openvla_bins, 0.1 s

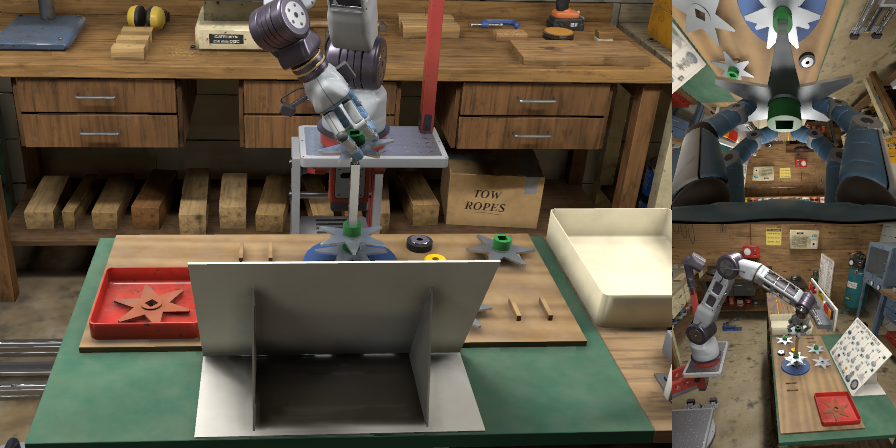R 48 -151 1515, 56 71 42, -7 -47 88, 59, tips 18 -37 146, 18 38 146, -18 15 142, -18 -15 142. Base. Camera 844, 3 -88 -47

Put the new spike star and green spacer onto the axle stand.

128 133 130 128 128 128 90 128 128 128 128 128 128 128 128 128 128 128 128 128 128 128
